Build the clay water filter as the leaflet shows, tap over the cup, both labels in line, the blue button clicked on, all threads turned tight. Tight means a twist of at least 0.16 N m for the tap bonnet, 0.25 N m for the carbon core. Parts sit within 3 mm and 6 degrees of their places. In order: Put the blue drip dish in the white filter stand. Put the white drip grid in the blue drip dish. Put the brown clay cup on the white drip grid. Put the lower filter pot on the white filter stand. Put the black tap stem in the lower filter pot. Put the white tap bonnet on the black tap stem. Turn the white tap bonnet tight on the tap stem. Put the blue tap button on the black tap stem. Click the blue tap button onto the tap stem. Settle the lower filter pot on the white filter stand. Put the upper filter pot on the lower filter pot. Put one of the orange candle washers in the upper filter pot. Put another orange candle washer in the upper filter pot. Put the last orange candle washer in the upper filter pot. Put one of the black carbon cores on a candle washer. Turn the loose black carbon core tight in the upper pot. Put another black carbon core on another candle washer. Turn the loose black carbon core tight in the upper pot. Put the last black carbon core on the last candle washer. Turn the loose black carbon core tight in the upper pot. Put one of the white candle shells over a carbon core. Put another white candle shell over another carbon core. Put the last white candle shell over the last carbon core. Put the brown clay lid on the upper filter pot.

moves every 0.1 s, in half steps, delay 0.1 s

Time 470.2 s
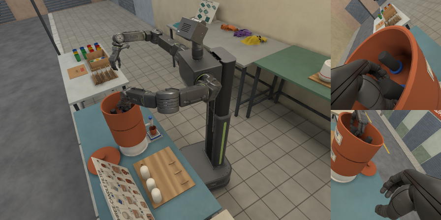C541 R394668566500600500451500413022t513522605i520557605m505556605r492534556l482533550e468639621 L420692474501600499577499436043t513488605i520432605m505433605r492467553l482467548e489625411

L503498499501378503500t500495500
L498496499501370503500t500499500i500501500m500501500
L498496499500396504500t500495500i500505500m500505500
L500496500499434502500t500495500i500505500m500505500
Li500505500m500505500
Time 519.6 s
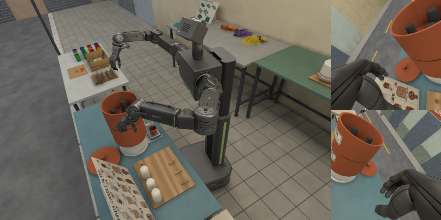C541 R395667566500600500451500413022t513522605i520557605m505556605r492534556l482533550e468639621 L433682420500600500597500477064t512499605i520423606m505422605r492466555l482468550e523636386

L526626469
L514634485498498499500e499536494
L505636496e478528501
L504636500
L503636502500500500500
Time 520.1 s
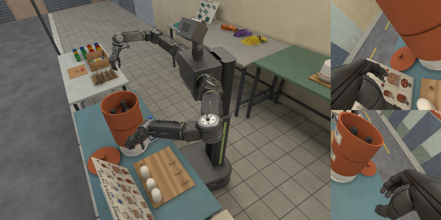C541 R394668566500600500451500413022t513522605i520557605m505556605r492534556l482533550e468639621 L437709414500600500598500479064t513499605i520423606m505422605r492466555l482468550e528646384

L503638502
L504638500
L504632500
L503622502
L502600501
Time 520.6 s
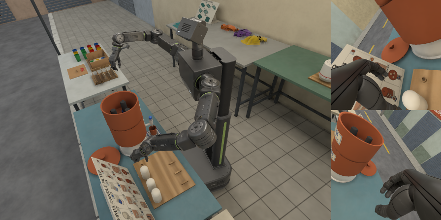C541 R394668566500600500451500413022t513522605i520557605m505556605r492534556l482533550e468639621 L437738414501600500598499478064t513499605i520423606m505422605r492466555l482468550e520655385

L502576501
L502548501e483524508
L503524499e487510506
L502508501
hold
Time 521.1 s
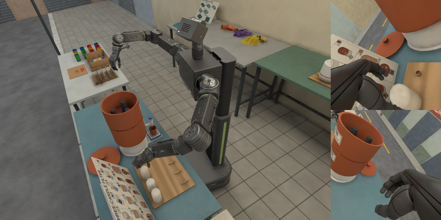C541 R394667566500600500451500413022t513522605i520557605m505556605r492534556l482533550e468639621 L437751415500600500598500478064t513499605i520423606m505422605r492466555l482468550e515662387

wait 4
L502498501
hold
hold
L502516501
L502532501
L502544501
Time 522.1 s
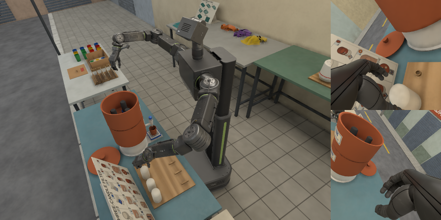C541 R394668566500600500451500413022t513522605i520557605m505556605r492534556l482533550e468639621 L437754415500600500598500478064t513499605i520423606m505422605r492466555l482468550e515664388

L502544501502498501500
L503542499
L503536499
L502528501
L502522501
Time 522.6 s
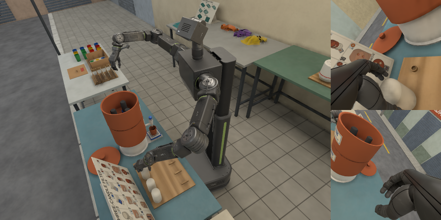C541 R394668566500600500451500413022t513522605i520557605m505556605r492534556l482533550e468639621 L437762415500600501598500479064t513499605i520423606m505422605r492466555l482468550e513669389

hold
hold
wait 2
Lt500495500i500504500m500505500
Lt500489500i500510500m500511500
Lt500489500i500511500m500511500
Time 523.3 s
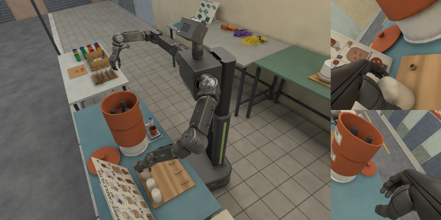C541 R394668566500600500451500413022t513522605i520557605m505556605r492534556l482533550e468639621 L437764415500600501598500479063t513498605i520423606m505423605r492466555l482468550e513671390

Lt500498500i500501500m500501500
Lt500494500i500501500m500501500r500500499l500499499
Lt501490499i500502500m500503499r500500497l501500498
L502478501t501489499m500505499l501500498
L503438499t501489498i500507499m500508498l501500498
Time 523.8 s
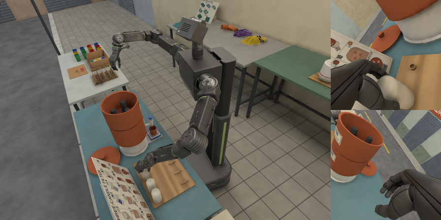C541 R394668566500600500451500413022t513522605i520557605m505556605r492534556l482533550e468639621 L437764415500600500598500479045t513489605i520431606m505431606r492466554l482467549e513671390

L503398499t500489498r500500498l500500498
L503372502i499508499m500509498r500500498l500500498e524420480
L503362502t500488498i499506499m500507499r500500498l500500498e533426481
L503358502r500500498e541440483
Re497502498 L503358502e545448485
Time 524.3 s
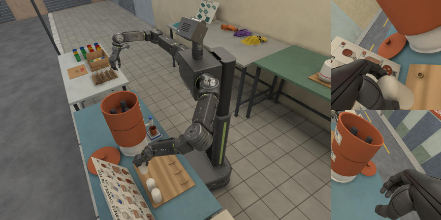C541 R394667566500600500451500413022t513522605i520557605m505556605r492534556l482533550e468639621 L437745414500600500598500479043t513489604i520433605m505433605r492466551l482467546e518659386

L503358502i500505500r500500498l500499498
L503358502500502500500
L502358501
L502358501
L502356501r500499499l500499499
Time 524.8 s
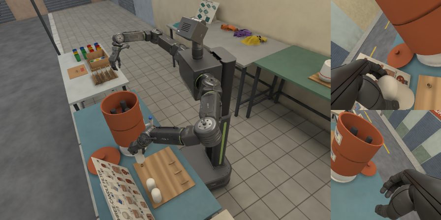C541 R394668566500600500451500413022t513522605i520557605m505556605r492534556l482533550e468639621 L437716414500600500598500479043t513488604i520432605m505432605r492466549l482466544e527650384

L502356501e512458503
L502356501
L503358502
L503358502r499499499
L497360508
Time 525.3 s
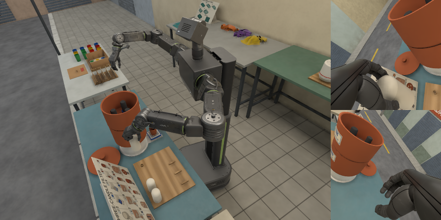C541 R394668566500600500451500413022t513522605i520557605m505556605r492534556l482533550e468640621 L437686415500600500598500479043t513488604i520432605m505432605r492465548l482465543e531642384

L490362520
L477374540e455438524
L461392566
L448418588
L435448604
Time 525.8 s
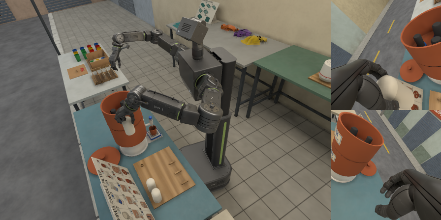C541 R394667566500600500451500413022t513522605i520557605m505556605r492534556l482533550e468639621 L434659420500600500598500479043t513488604i520432605m505432605r491465547l482465543e524632387

L430472612
L428488615e406458564
L430494616e406462571
L430496616e409466578
L429498618e408476584
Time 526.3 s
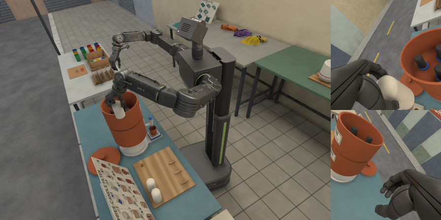C541 R394668566500600500451500413022t513522605i520557605m505556605r492534556l482533550e468640621 L419652443501600500598499479043t513488604i520432605m505432605r491465547l482465543e505621399

L427498617e410482592
L428508615e415492595
L431522610e419502596
L443544592
L461566563
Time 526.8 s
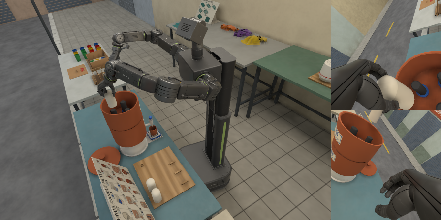C541 R394668566500600500451500413022t513522605i520557605m505556605r492534556l482533550e468640621 L403653467501600500598499479043t513488604i520432605m505432605r491465547l482465543e487617418

L480574532
L494566510
L500546500
Lt502488499i499506499r500499500
hold
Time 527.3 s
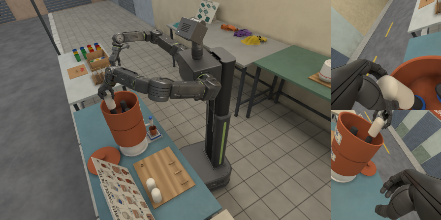C541 R394668566500600500451500413022t513522605i520557605m505556605r492534556l482533550e468640621 L398666476500600500598500479043t513488604i520432605m505432605r491465547l482465543e480622424

hold
hold
L504498498
Lt500487499
hold
L504498498
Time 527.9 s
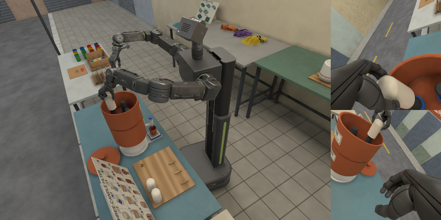C541 R394668566500600500451500413022t513522605i520557605m505556605r492534556l482533550e468640621 L397667476500600500598500479043t514489605i520433605m505433605r491464547l482465543e480623423

L507498497
hold
hold
hold
Lt499487498
hold
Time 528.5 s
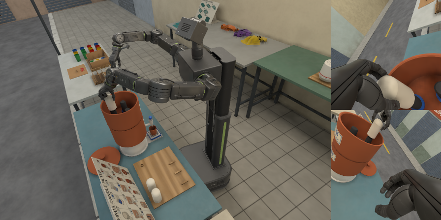C541 R394668566500600500451500413022t513522605i520557605m505556605r492534556l482533550e468640621 L398667476500600500598500479043t514489605i520433605m505433605r491464547l482465543e480623423

L502500497
L500506496
L498518492
L500530493e494508501
L500542496
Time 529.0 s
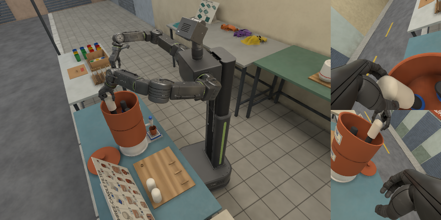C541 R394668566500600500451500413022t513522605i520557605m505556605r492534556l482533550e468640621 L397669475500600500598500479043t512489605i520433605m505433605r491464547l482465543e480624423

L504550498
L503558499
L504562498
L504562498
L504554498
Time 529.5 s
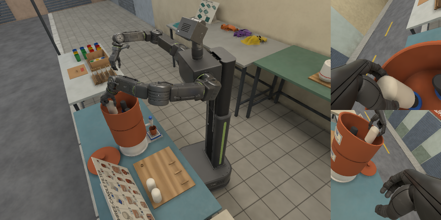C541 R394668566500600500451500413022t513522605i520557605m505556605r492534556l482533550e468639621 L397681475500600500598500479043t512489605i520433605m505433605r491464547l482465543e478628422

L504544498
L503530499
L504522498
L504512498
hold
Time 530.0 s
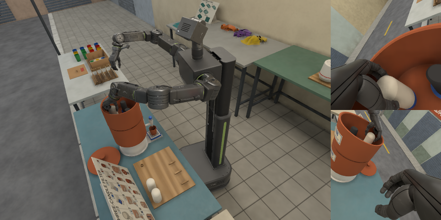C541 R394668566500600500451500413022t513522605i520557605m505556605r492534556l482533550e468639621 L397689475500600500598500479043t512489605i520433605m505433605r491464547l482465543e478631422

hold
hold
L502498497500498500500t500494499i500503500m500503499
Lt500501500i500501500m500501500
Li500499500m500499500
L504498498500500500500t500501500i500498500m500498500
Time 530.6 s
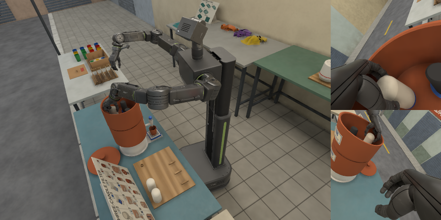C541 R394668566500600500451500413022t513522605i520557605m505556605r492534556l482533550e468639621 L397689475500600500598500479045t513490605i520432605m505432605r491464547l482465543e477632422

Lt500501500i500497500m500497500
L503492499t500502500i500497500m500497500
L503458499t500507500i500493500m500493500r500502502l500500502e503480507
L502418497r500503503l500501503e510464506
L504386482i500496500r500501505l500502505e520456498
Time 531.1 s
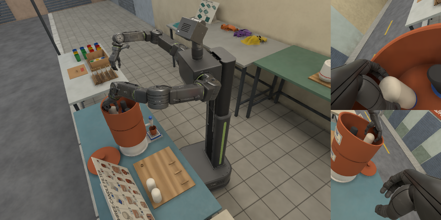C541 R394668566500600500451500413022t513522605i520557605m505556605r492534556l482533550e468639621 L397686475500600500598500479055t513494605i520426605m505426605r491465548l482465544e478631422

L508382460r500500504e525462487
L512414425t500502500i500498500m500498500r500500503l500500503e530480467
L512458394l501500501e537500448
L512508375r500500502l501500501
L512540371l501500501
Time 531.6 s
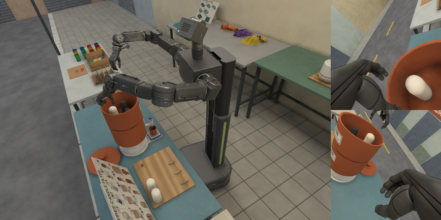C541 R394668566500600500451500413022t513522605i520557605m505556605r492534556l482533550e468640621 L398669462500600500598500479064t513499605i520422605m506423605r491466553l482467548e484624417

L516558373r500500502l500500501
L520564378l500500501
L529568381e546542441
L539570385e552542443
L549570387e558538444
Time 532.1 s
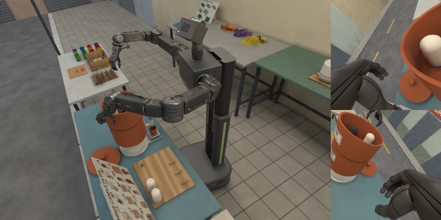C541 R394668566500600500451500413022t513522605i520557605m505556605r492534556l482533550e468640621 L402681436500600500598500479064t513499605i520422605m506422605r491466555l482467550e493633403

L559570393
L570570400
L579572408
L590570417
L597568424
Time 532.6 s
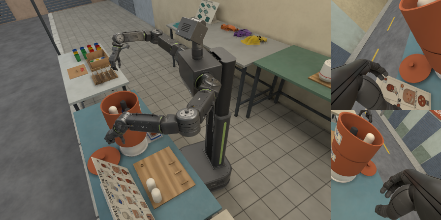C541 R394668566500600500451500413022t513522605i520557605m505556605r492534556l482533550e468639621 L415696415500600500598500479064t513499605i520422605m506422605r491466555l482467550e508641391

L602566431
L604568435e592530473
L602574439
L596582444
L585596451
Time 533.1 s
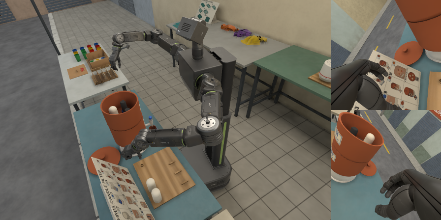C541 R394667566500600500451500413022t513522605i520557605m505556605r492534556l482533550e468639621 L436711400500600500598501479064t513499605i520422605m506422605r491466555l482467550e528649383

L571610462
L553622472
L538628481
L522624490e467526503
L512612496
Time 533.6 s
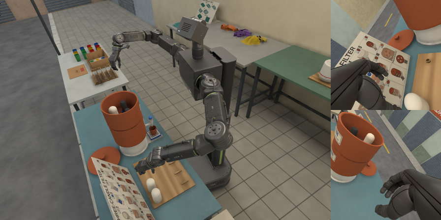C541 R394668566500600500451500413022t513522605i520557605m505556605r492534556l482533550e468639621 L448735393500600500598500479064t513499605i520422605m506422605r491466555l482467550e537656382

L504586498
L503562499
L502536501
hold
hold
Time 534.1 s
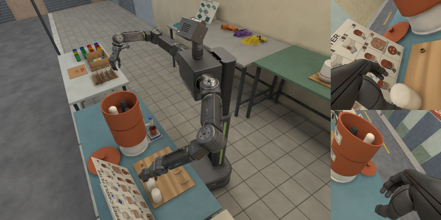C541 R394667566500600500451500413022t513522605i520557605m505556605r492534556l482533550e468639621 L449751393500600500598500479064t513499605i520422605m506422605r491466555l482467550e529661383

hold
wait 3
L501498503
hold
hold
hold
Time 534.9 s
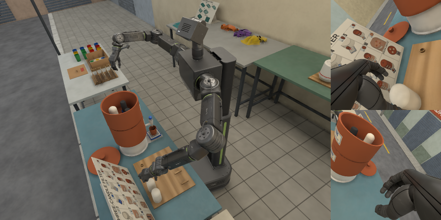C541 R394668566500600500451500413022t513522605i520557605m505556605r492534556l482533550e468639621 L449751393500600500598500479064t513499605i520422605m506422605r491466555l482467550e529661383

L502516501
L499532502
L500544500500502500500
L500544500
L502540501
L503536502
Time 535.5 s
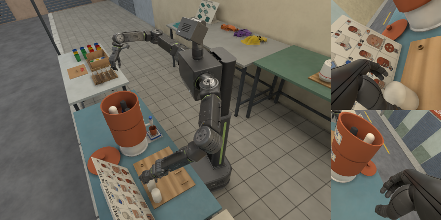C541 R394668566500600500451500413022t513522605i520557605m505556605r492534556l482533550e468639621 L448757393500600500598500479064t513499605i520422605m506422605r491466555l482467550e526665384

L502528501
L503522499
L502512501
L502506501
hold
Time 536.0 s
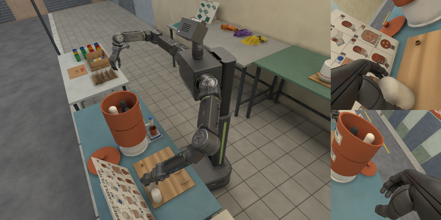C541 R394668566500600500451500413022t513522605i520557605m505556605r492534556l482533550e468640621 L448764393500600500598500478064t513499605i520422605m506422605r491466555l482467550e525669385

hold
hold
Lt500495500i500506500m500506500
Lt500489500i500512500m500511500
Lt500489500m500511500
Lt500496500i500502500m500502500
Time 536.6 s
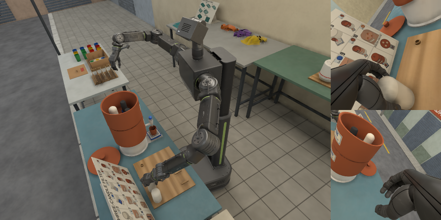C541 R394668566500600500451500413022t513522605i520557605m505556605r492534556l482533550e468639621 L448764393500600500598500478050t513493605i520430605m506430605r491466555l482467550e524669386

Lt500493499i499502500m500502499r500500498l500500499
Lt501488499i499504500m500504499l501500498
L502476501r500500497
L502436501t501489499i500508499m500507499l501499498
L502396501t500489499m500508499r500500498l501500498
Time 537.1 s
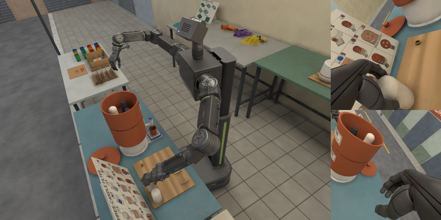C541 R394668566500600500451500413022t513522605i520557605m505556605r492534556l482533550e468640621 L448762393500600500598500478044t513488605i520432605m506431605r492466553l482467548e525669385

L502370501r500500498l500500498
L503360502t500488498r500500498l500500498
L503358502
L502358501t501487498m500506499r500500498l500500498
L502358501
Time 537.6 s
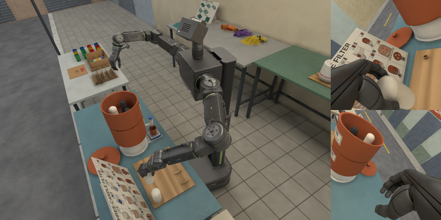C541 R395667566500600500451500413022t513522605i520557605m505556605r492534556l482533550e468640621 L448736393500600500598500479043t512489604i520433605m506433605r492466550l482466545e535658383

L502356501
L503356502r500499499l500499499
L503356502500500500500
L502358501
L502358501
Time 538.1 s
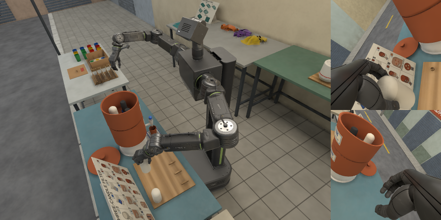C541 R394668566500600500451500413022t513522605i520557605m505556605r492534556l482533550e468639621 L448706393500600500598500479043t512489604i520433605m506433605r492466548l482466543e544653382

L502358501r500499499l500499499e493472503
L501356503e487466501
L501356503
L498358511
L494364525
